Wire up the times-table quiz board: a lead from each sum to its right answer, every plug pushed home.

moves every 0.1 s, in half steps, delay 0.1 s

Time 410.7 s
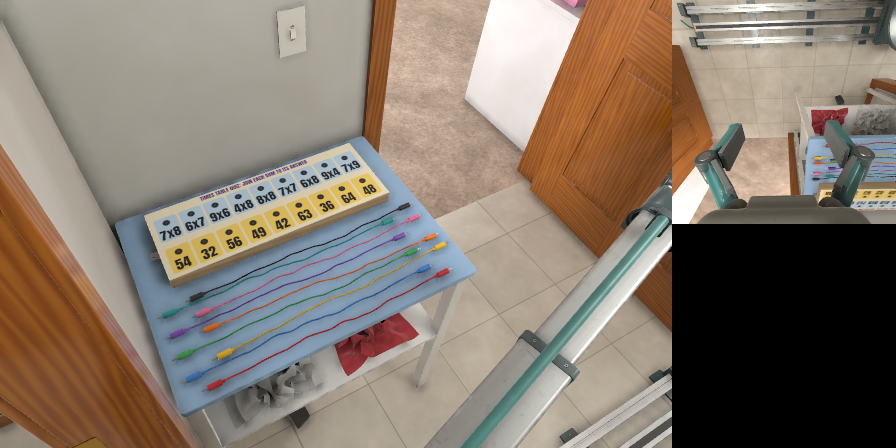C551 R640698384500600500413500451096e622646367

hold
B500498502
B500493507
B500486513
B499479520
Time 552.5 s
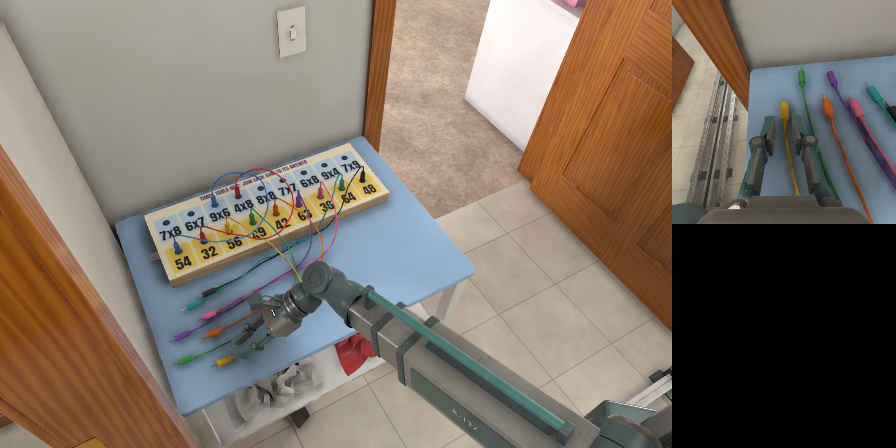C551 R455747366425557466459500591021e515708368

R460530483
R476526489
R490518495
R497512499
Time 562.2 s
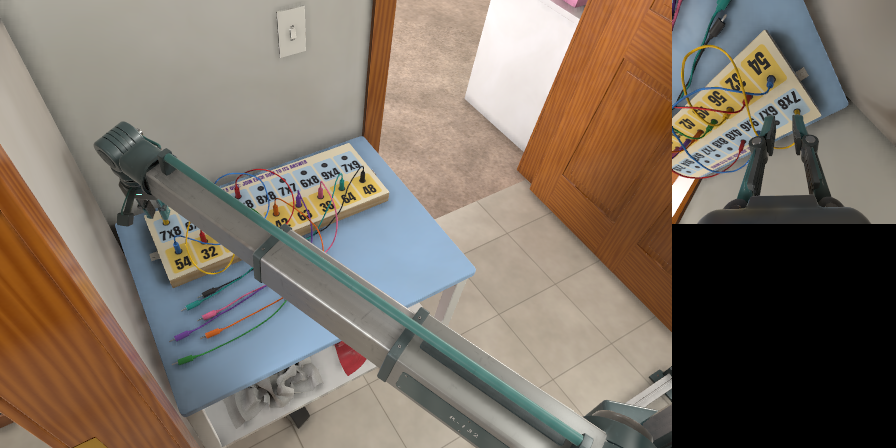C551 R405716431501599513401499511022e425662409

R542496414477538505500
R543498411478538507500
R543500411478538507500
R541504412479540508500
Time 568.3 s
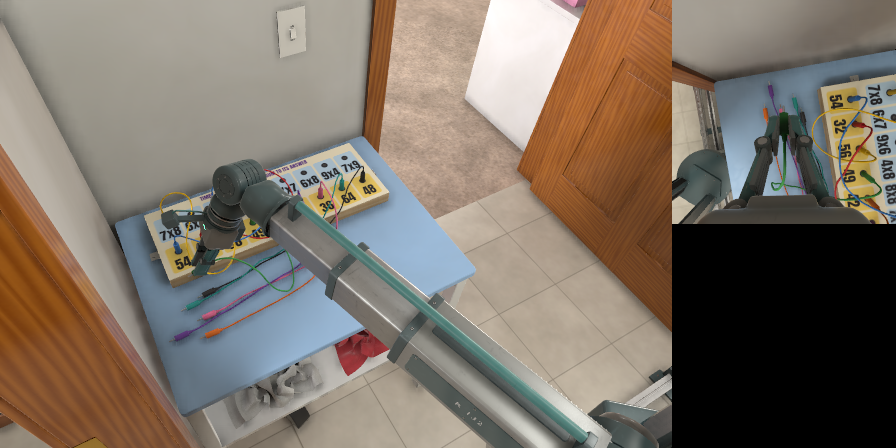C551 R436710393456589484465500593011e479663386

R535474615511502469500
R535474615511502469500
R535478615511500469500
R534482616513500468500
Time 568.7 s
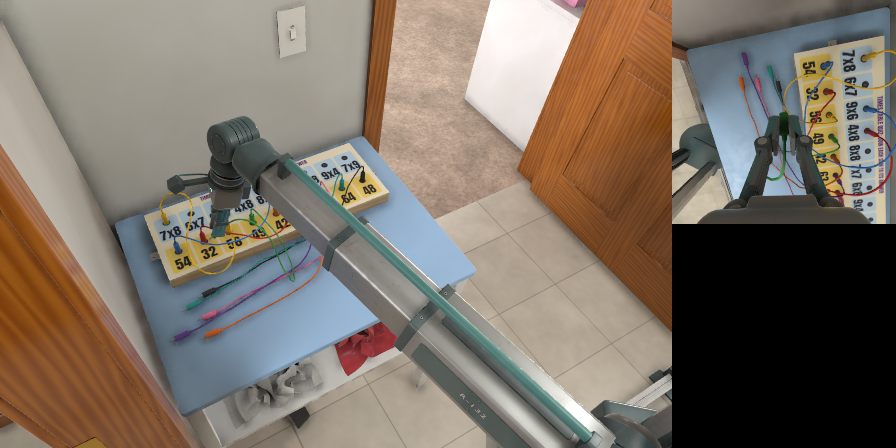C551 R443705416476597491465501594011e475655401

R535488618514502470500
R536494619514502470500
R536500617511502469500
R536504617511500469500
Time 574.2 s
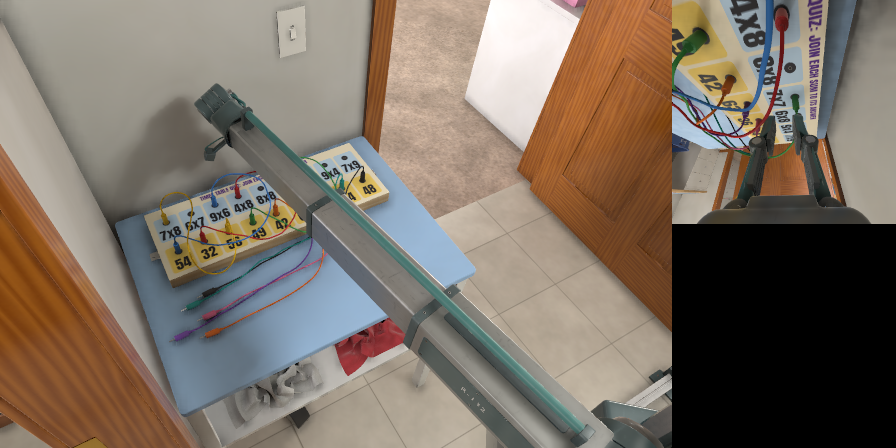C551 R460723478537592513466500594022e455672451

R490464402484496541500
R489480393484496541500
R487494387484496541500
R485496384484496541500
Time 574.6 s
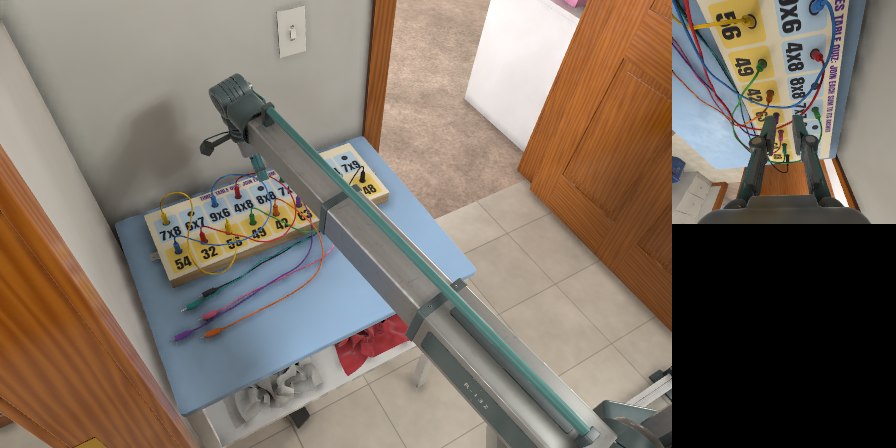C551 R458715461512599505464500593022e467661439

R485498384484496541500
R486500385483496540500
R486508388481496541500
R487516390481496541500
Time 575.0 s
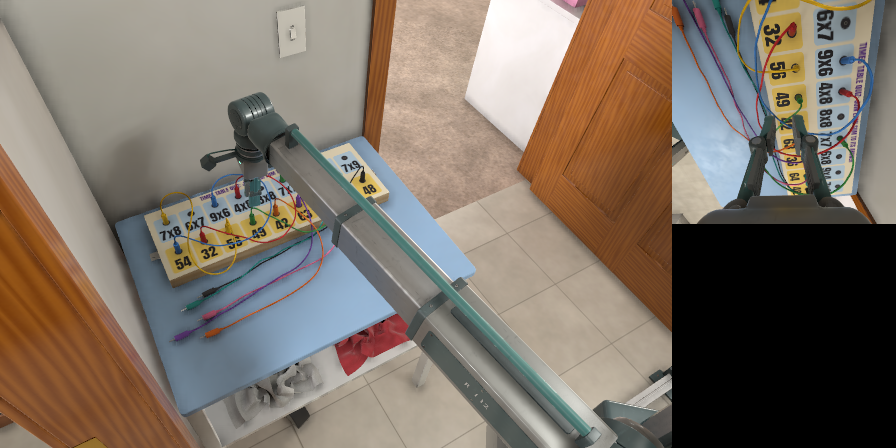C551 R456715441487599495461500592022e479661424

R488528392481496541500
R489538393481496541500
R488546396481496541500
R488550396481496541500
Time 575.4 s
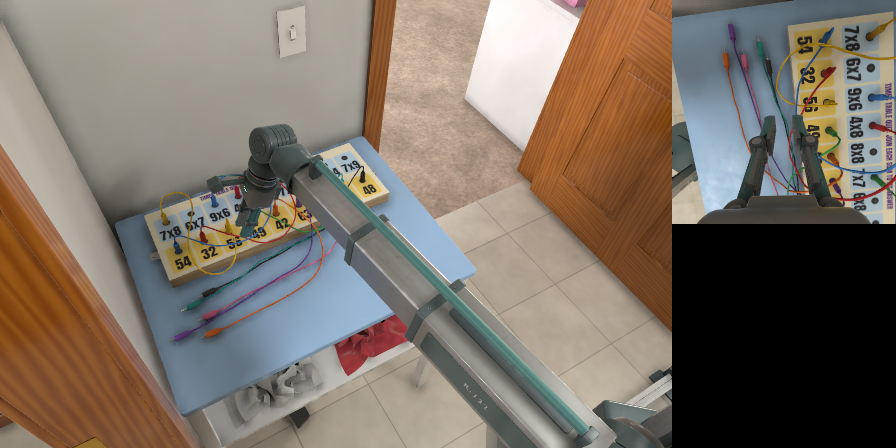C551 R453719422464592484459500591022e489669411

R489552398481496541500
R489554398481496541500
R489558400480496539500
R490560407481496538500
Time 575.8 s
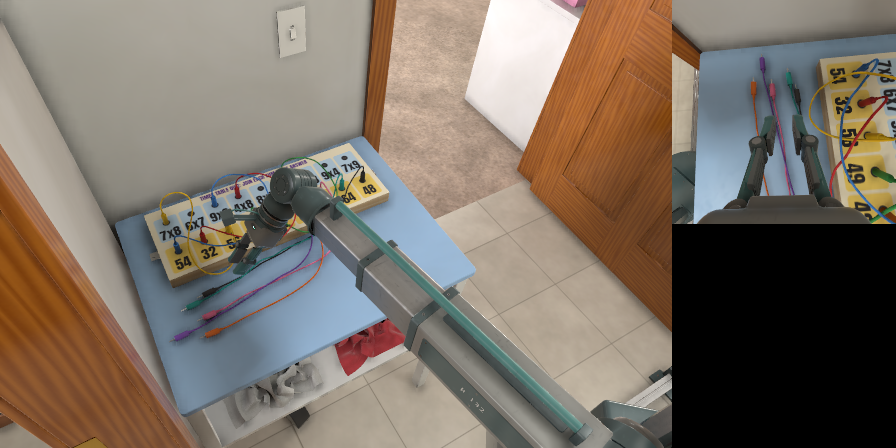C551 R451728403443578473457500590022e499683399

R491566423484498534500
R495566439487498527500
R495558456490498518500
R497546469
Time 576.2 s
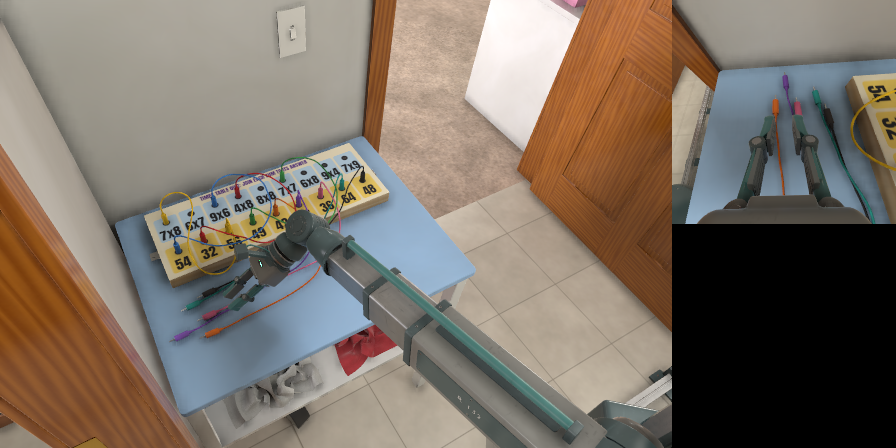C551 R449739389429561465455500589022e505701390

R498528482
hold
hold
hold
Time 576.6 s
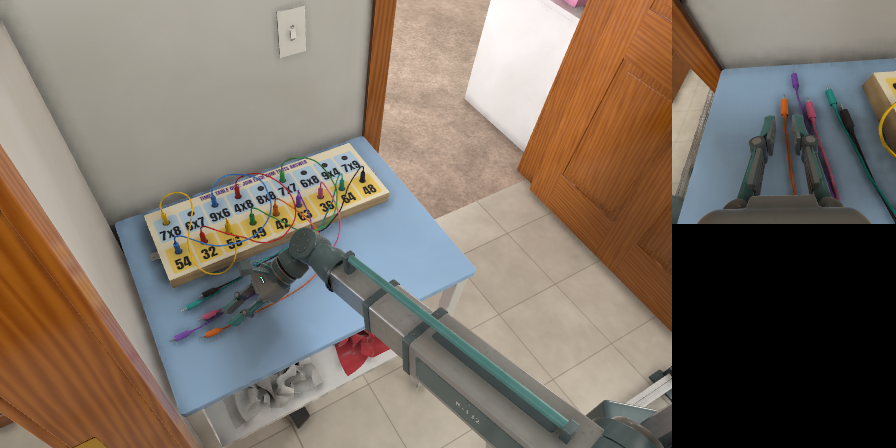C551 R449745385427557463455500589022e506708387

R486506492
R470514486
R456526479
R452530476
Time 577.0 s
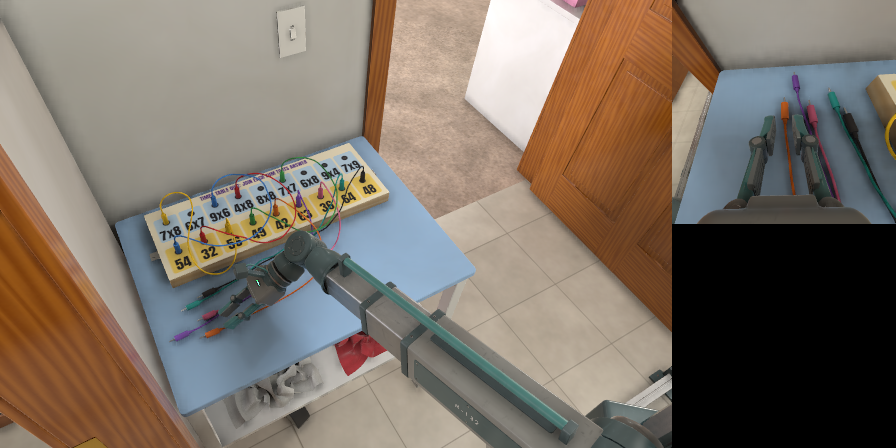C551 R446747383427557463455500589022e504709386

R461530480
R475524487
R490518495
R496512498
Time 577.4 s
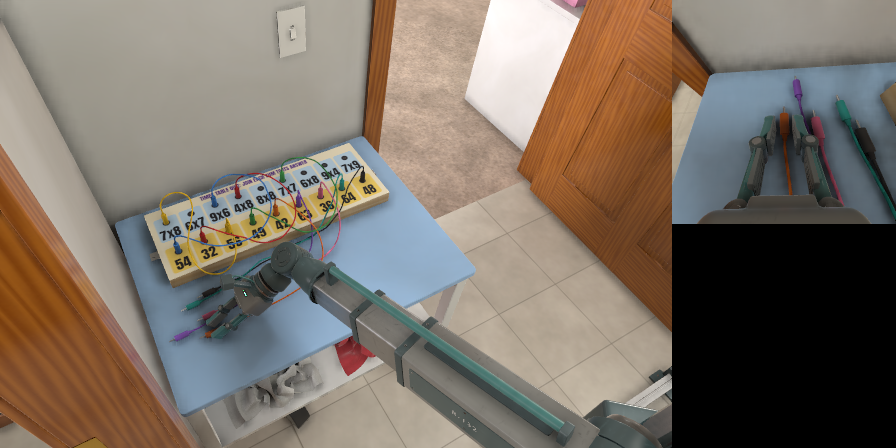C551 R440751380427557463455500589022e498713384

R497508499
hold
R500502500
R500502500500500500490
R500502500500500500490
R500502500500500500490
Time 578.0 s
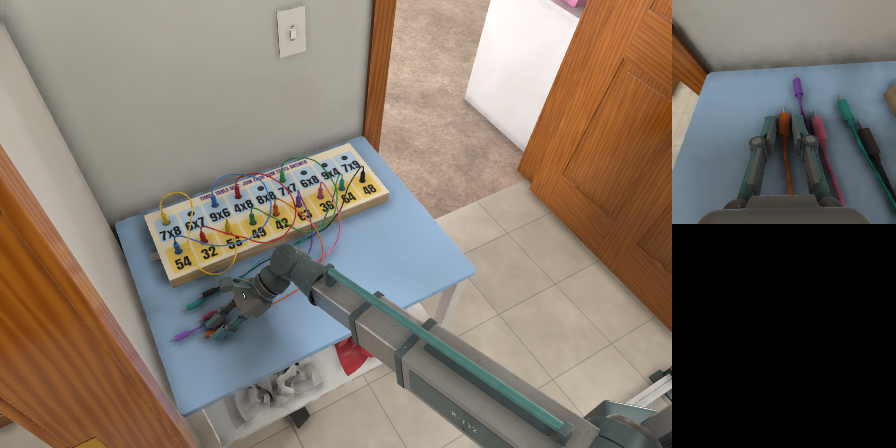C551 R439753380427557463455500589022e497715383

hold
R500502500500500500484
hold
hold
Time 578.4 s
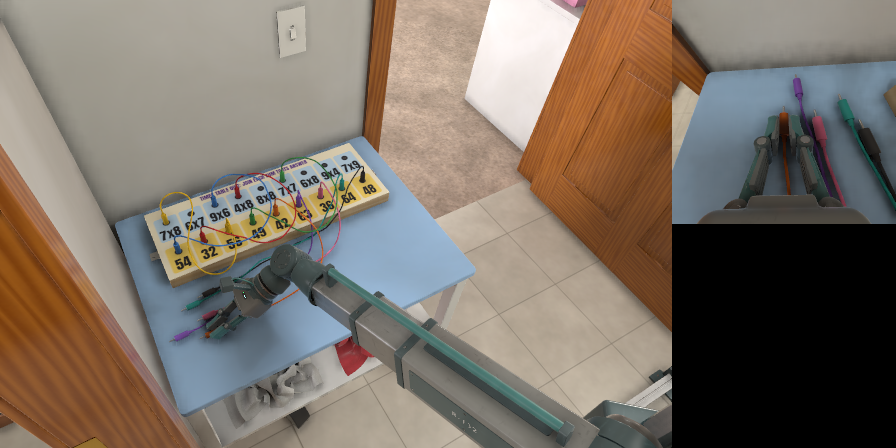C551 R439753380427557463455500589012e498715383

hold
hold
hold
R498478501502498496500
R498454504505496492500
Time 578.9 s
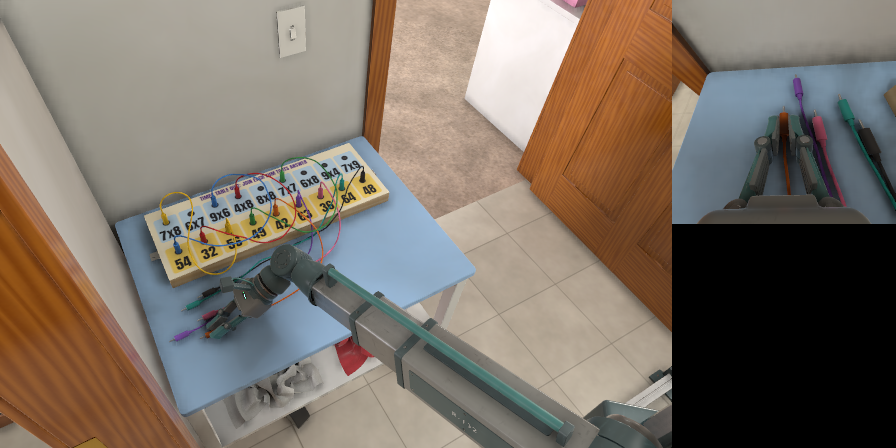C551 R439753380427557463455500589011e498715383

R494422513509490485500
R491404523514484474500
R484392531520480468500
R484388534522478467500
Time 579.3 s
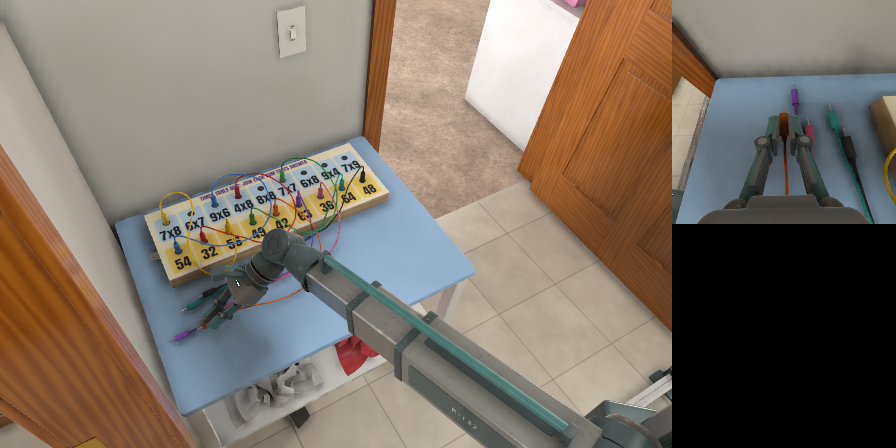C551 R438742382434565462450500587011e493701385

R483388537522476467500
R483392540525476468500
R479402549525476468500
R475414558526478469500
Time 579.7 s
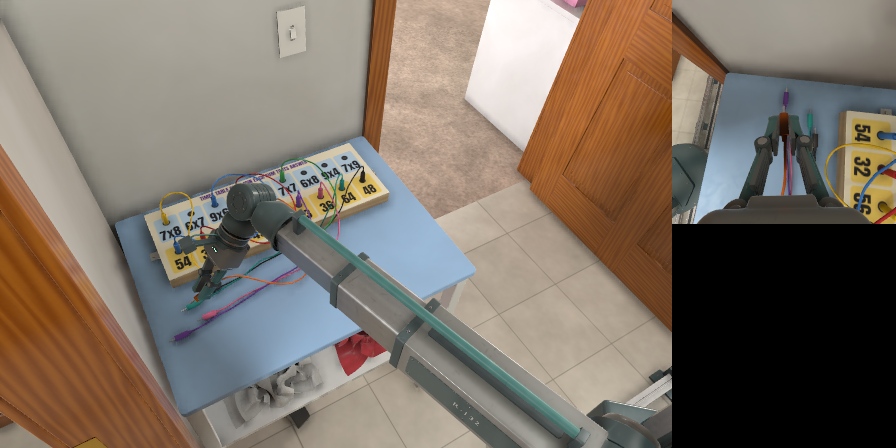C551 R435722388454582465438499579011e480677391

R469434574528478470500
R466448588529476472500
R462458597529476472500
R462464600531476473500
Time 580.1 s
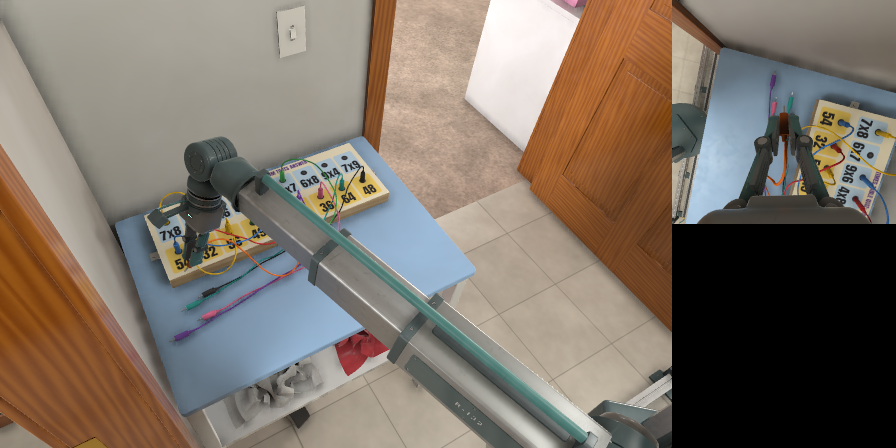C551 R430709400475593474428500569011e463659399

R461470603532478475500
R461480603534478476500
R462490607535478477500
R462498607535476477500
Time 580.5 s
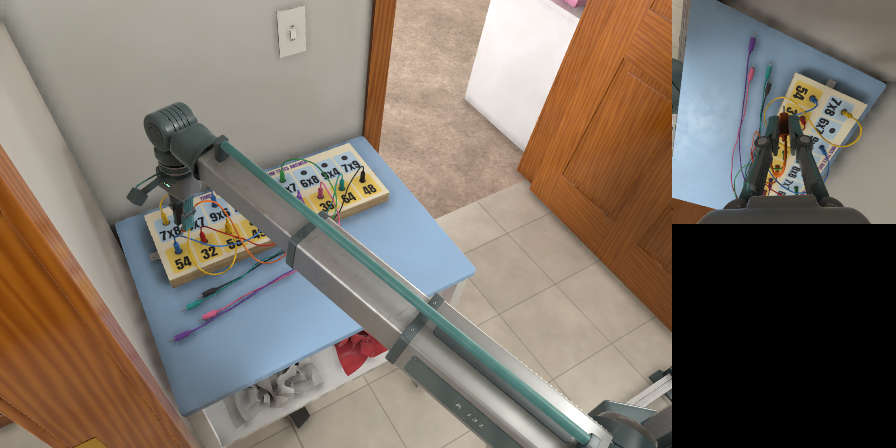C551 R424703418493599490419500558011e447651408

R462502607536476479500
R462506607536476482500
R463512602537478484500
R466522595538478485500
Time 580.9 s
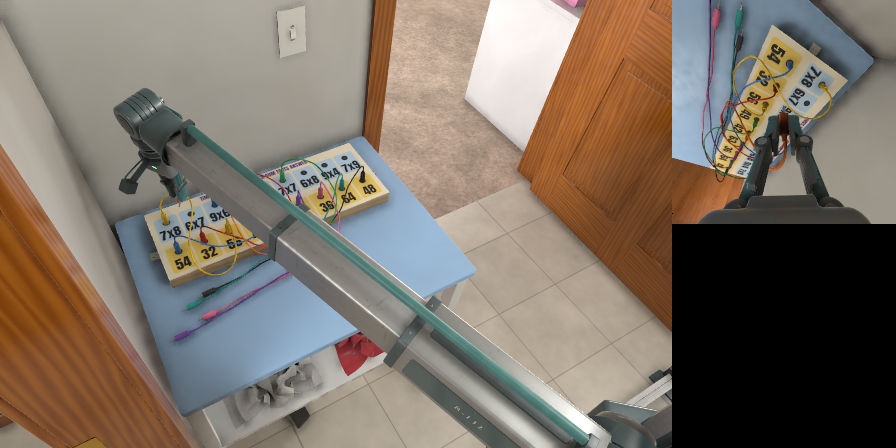C551 R417703438506599512411500546011e433651415

R471544578540478484500
R480566558541476486500
R488592536539476487500
R494608520538476490500
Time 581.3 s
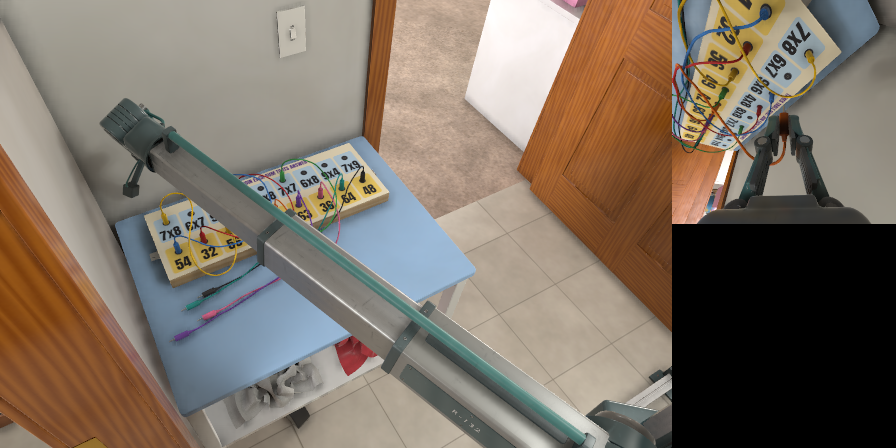C551 R412708451512594532406500535011e425660417

R498612508531482492500
R500602500523486495500
R501582497
R501560497
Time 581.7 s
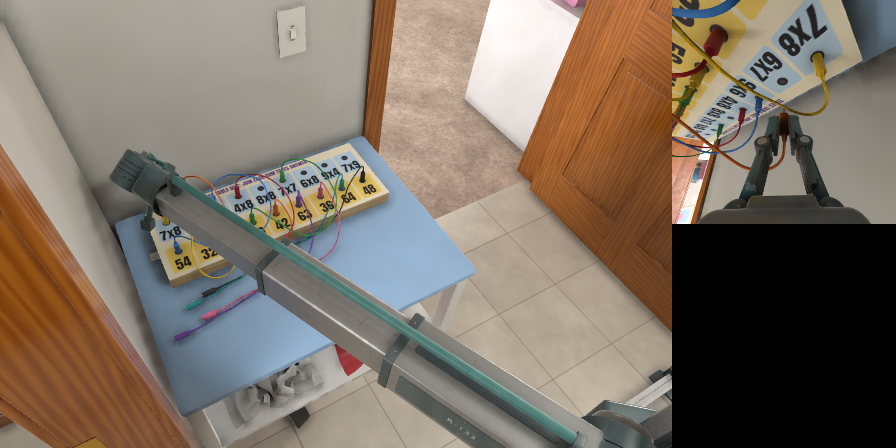C551 R411729455512583554402501521011e424681410

R502536499
R502516499
R502504499500500500500
R500500500
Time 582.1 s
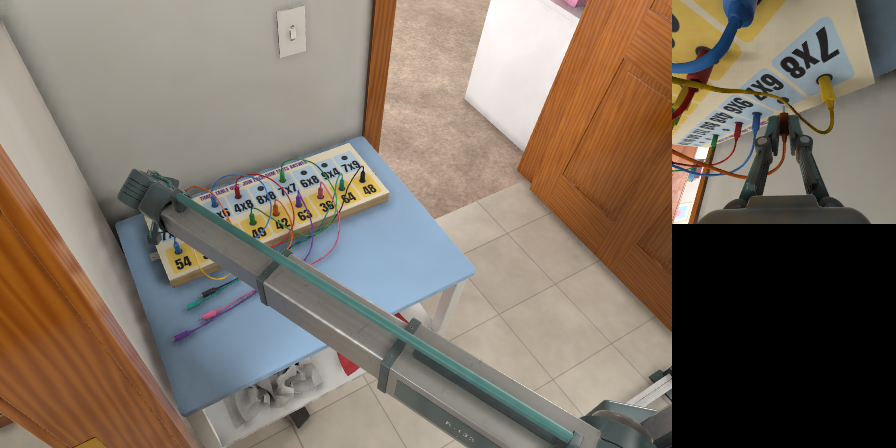C551 R411737455512582556402500520011e425689408

hold
R500502500
R500506500
R502512499
R500514500
R500516500
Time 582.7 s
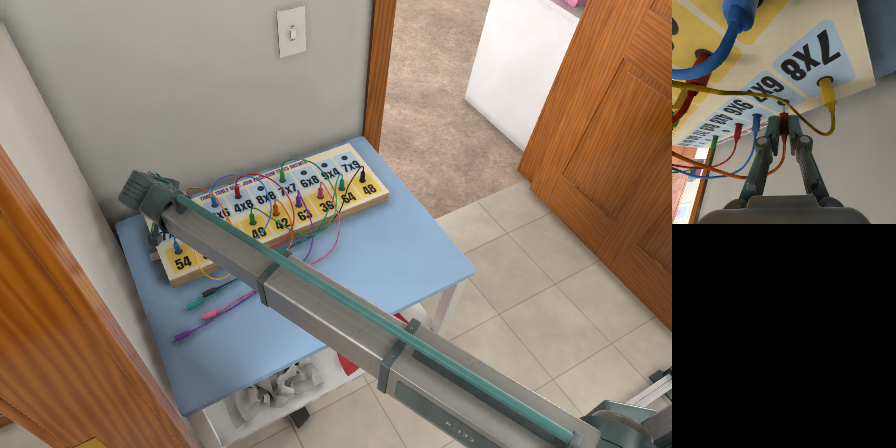C551 R411738455512582556402500520011e425690408

R500520500
R500522500
R500528500
R500532500
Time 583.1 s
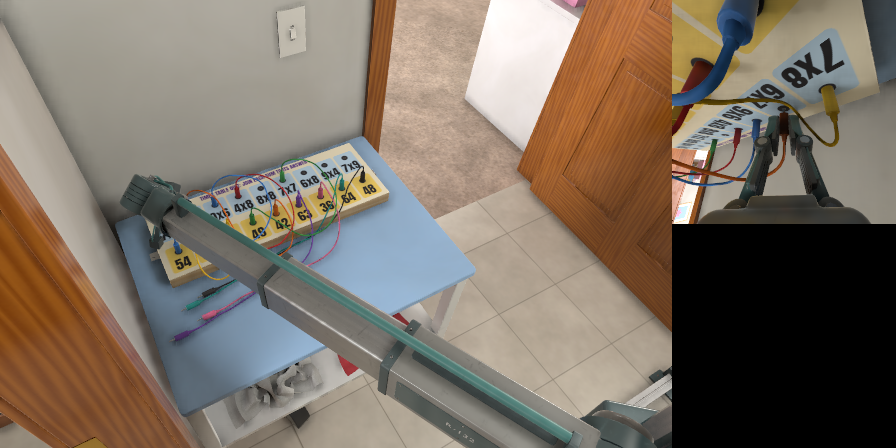C551 R411740455512582556402500520011e425693408

R500536500
R500538500
R500532500
R500528500
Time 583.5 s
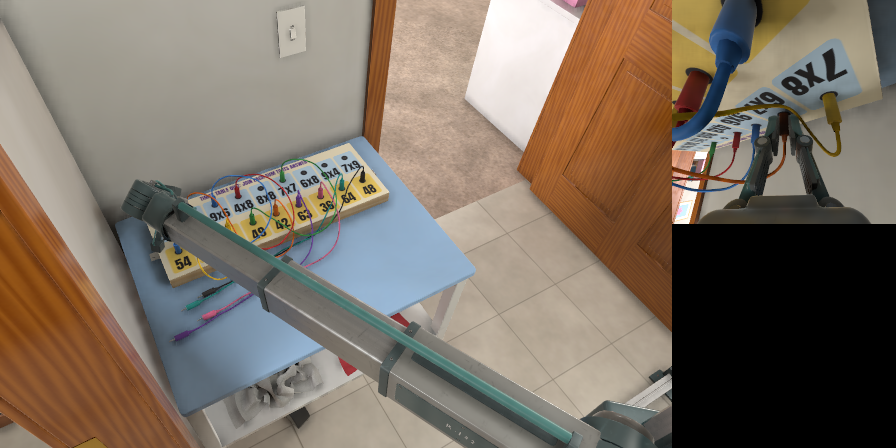C551 R411742455511581558402500520012e425695407

R500516500
R500502500
R500498500
hold
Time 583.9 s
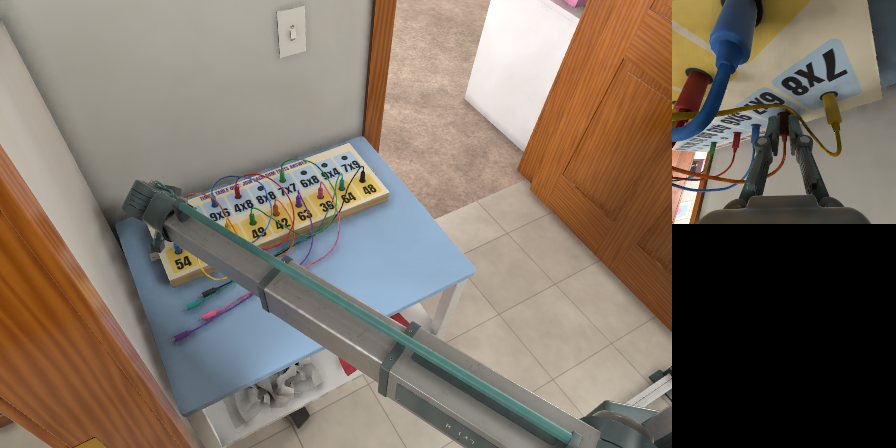C551 R411742455511581557402500520012e425695407

R500498500
hold
R500498500
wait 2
R500498500500500500510
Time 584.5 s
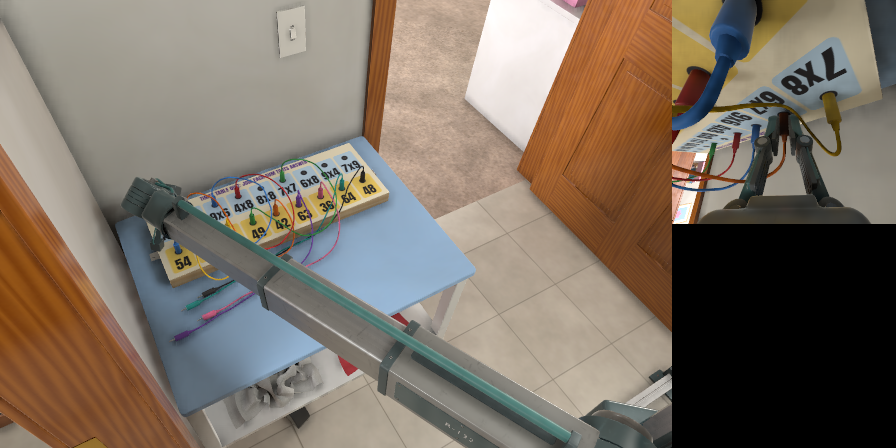C551 R411742455512582556402500520012e425694408

hold
hold
hold
hold
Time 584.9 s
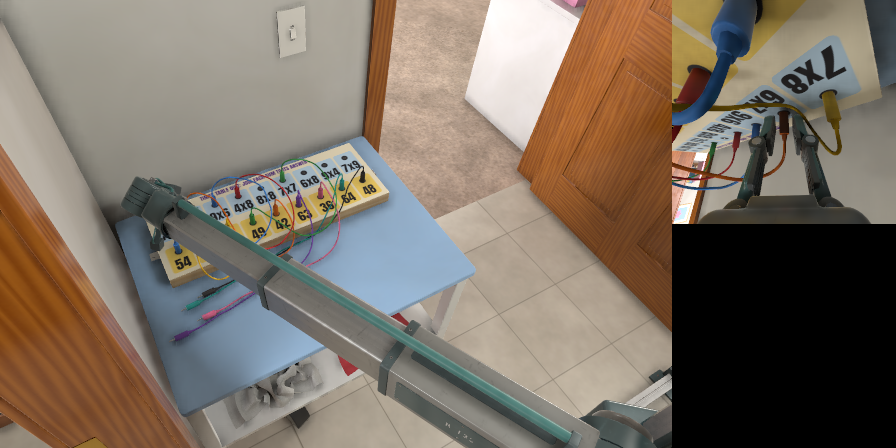C551 R411742455512582556402500520022e425694408

hold
R498490494
R498472485498502501500
R497450473490506504500
R497432466480512506500
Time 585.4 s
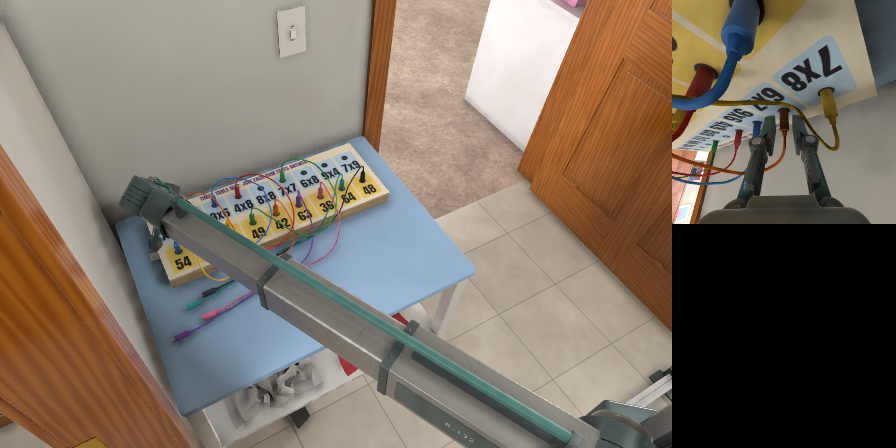C551 R411740454512582556402500520022e425692407

R501422464469516508500
R505420466463520509500
R509422466460520511500
R510428463461520513500
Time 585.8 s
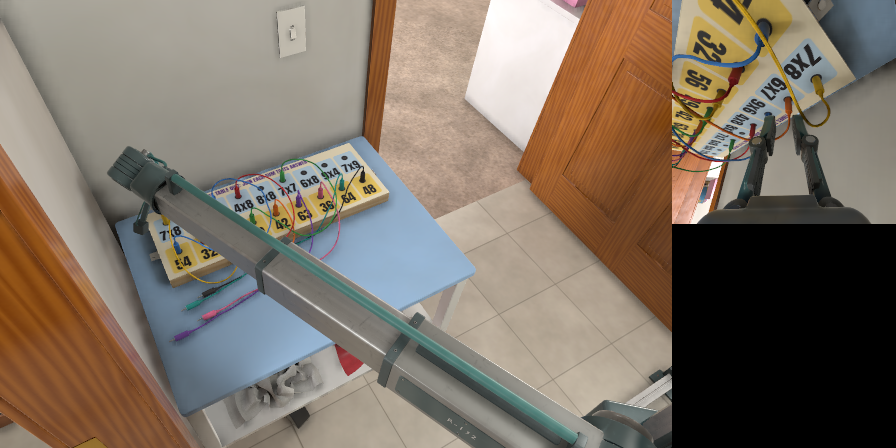C551 R411726447512591539405500530022e425677409

R513440456462520515500
R515458445462522515500
R520474435463522516500
R523488428463522516500
